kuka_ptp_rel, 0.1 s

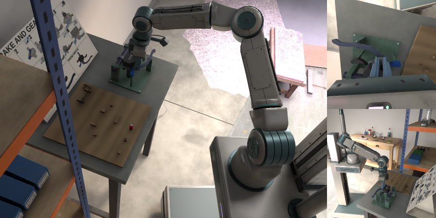R joints 84 60 61 83 -55 68 -9, 450 -452 954, 1 -1 -100, 10 99 -1, 7. Torso joints 555. Base. Camera 512 423 1861, -14 -58 -80, -99 4 14

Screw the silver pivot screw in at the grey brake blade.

PTP_REL {A1 -0.95, A2 -1.36, A3 -2.39, A4 0.14, A5 2.13, A6 -1.33, A7 11.61}
GRIP(0.0)
